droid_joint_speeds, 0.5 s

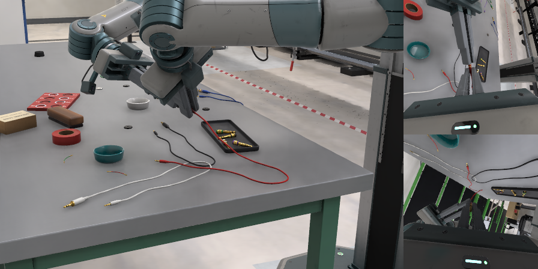R joints 78 5 -94 39 -24 81 68, 663 129 115, -47 81 -37, -80 -56 -20, 8. L joints 78 33 -80 64 -56 93 -38, 648 164 107, -41 -57 -71, -78 -18 60, 7. Torso joints 713. Base. Camera 1053 1083 387, -40 -86 -32, -91 42 1

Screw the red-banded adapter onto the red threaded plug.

[0.13, -0.01, -0.41, 0.03, 0.42, -0.06, 1.95, 0.96, 0.01, 0.00, 0.00, 0.00, 0.00, 0.00, 0.01, 1.00, -0.005, 0.000, 0.000, 0.000]
